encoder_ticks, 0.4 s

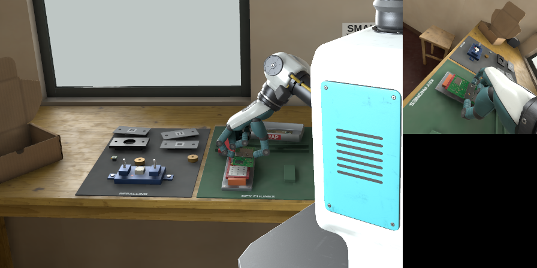R joints 31 30 88 58 -88 -30, 541 -330 831, -9 12 -99, 79 61 0, 25, tips 16 19 107, 16 74 108, 6 45 64, -10 42 58, -22 41 52. Torso joints 298. Base. Camera -292 617 1429, 66 -64 -39, -71 -70 -5
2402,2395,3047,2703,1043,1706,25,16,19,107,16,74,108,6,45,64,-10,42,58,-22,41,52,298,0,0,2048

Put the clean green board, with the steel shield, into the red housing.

2418,2365,3021,2672,1047,1691,10,16,22,106,16,70,107,6,45,64,-10,42,58,-21,41,53,298,0,0,2048
